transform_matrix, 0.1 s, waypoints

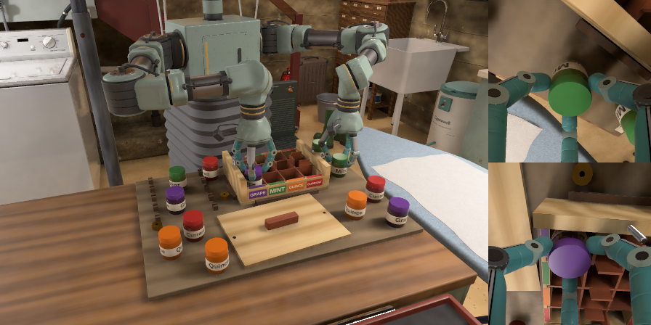R 480 -136 94, 0 1 -100, -77 63 1, 41, tips 0 -29 147, 25 14 147, -25 14 147. L 521 137 68, 0 -1 -100, -63 -77 1, 45, tips 0 31 146, 26 -15 146, -26 -15 146. Base. Camera 1157 -578 549, -75 46 -47, 53 85 -1
right matrix: -0.633 -0.774 0.002 0.480 -0.774 0.633 0.014 -0.136 -0.012 0.007 -1.000 0.094; gripper: 0.041; thumb: 0.000 -0.029 0.147; index: 0.025 0.014 0.147; middle: -0.025 0.014 0.147
left matrix: 0.774 -0.634 -0.001 0.521 -0.634 -0.774 -0.015 0.137 0.009 0.012 -1.000 0.068; gripper: 0.045; thumb: 0.000 0.031 0.146; index: 0.026 -0.015 0.146; middle: -0.026 -0.015 0.146
base: 0.000 0.000 0.000

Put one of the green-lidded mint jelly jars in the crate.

right matrix: -0.629 -0.778 0.003 0.479 -0.778 0.629 0.002 -0.136 -0.003 -0.001 -1.000 0.104; gripper: 0.047; thumb: 0.000 -0.031 0.147; index: 0.028 0.016 0.147; middle: -0.028 0.016 0.147
left matrix: 0.778 -0.628 0.000 0.521 -0.628 -0.778 -0.014 0.137 0.009 0.011 -1.000 0.067; gripper: 0.026; thumb: 0.000 0.025 0.147; index: 0.023 -0.013 0.146; middle: -0.021 -0.012 0.147
